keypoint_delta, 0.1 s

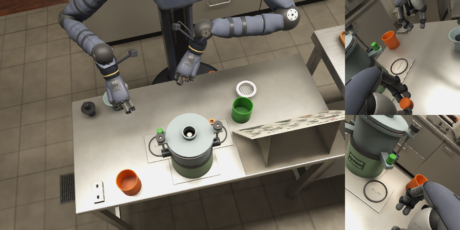R -262 998 592, 8 100 0, 29 -2 -96, 27, tips 15 26 125, 24 68 125, 6 67 125, -10 40 66, -22 39 60. L -58 1011 712, -16 98 8, 48 1 88, 13, tips 14 -32 124, 24 -60 125, 7 -60 125, -10 -42 56, -22 -41 51. Base. Camera 1178, -8 88 47, 100 9 0

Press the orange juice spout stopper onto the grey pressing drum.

R468519535484500506497501501t500500500i500500500r500500500l500500500 L519486480490500484508501505t503474490i496515494m499512494r500498499l500500500 B500500500
